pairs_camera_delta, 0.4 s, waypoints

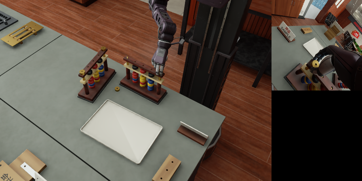R 124 -96 1234, 1 66 75, -39 69 -61, 24, tips 13 22 104, 20 57 106, 5 59 106, -8 34 49, -18 34 44. Base. Camera 1061, -1 -66 -75

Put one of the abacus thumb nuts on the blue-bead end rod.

position x=-3 y=+0 z=+2 rotation rx=+0.1 ry=-33.1 rz=-37.6 grip=+6 thumb thumb_x=-1 thumb_y=-3 thumb_z=+0 index index_x=+0 index_y=+3 index_z=+0 middle middle_x=+0 middle_y=+1 middle_z=-1 ring ring_x=+0 ring_y=-1 ring_z=+4 little little_x=+1 little_y=-1 little_z=+3 | base forward=+0 left=+0 turn_left=+0.0
